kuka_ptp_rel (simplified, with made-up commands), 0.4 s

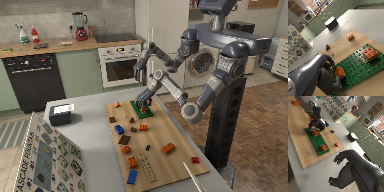R joints 81 48 -59 117 68 -95 -14, 402 -300 132, -1 0 -100, 87 50 -1, 50, tips 15 14 124, 24 79 126, 7 79 125, -10 40 66, -21 39 59. L joints 7 51 -73 95 16 -95 71, 470 -45 43, -1 -3 -100, -100 -2 1, 16, tips 17 -25 107, 18 -66 108, 6 -45 63, -10 -43 56, -22 -41 51. Torso joints 565. Base. Camera 767 972 699, -25 -84 -47, -95 30 -3

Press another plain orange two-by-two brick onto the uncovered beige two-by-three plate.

R: GRIP(50.4)
L: PTP_REL {A1 0.26, A2 0.02, A3 0.04, A4 0.06, A5 0.08, A6 0.06, A7 -0.23}
L: GRIP(0.7)
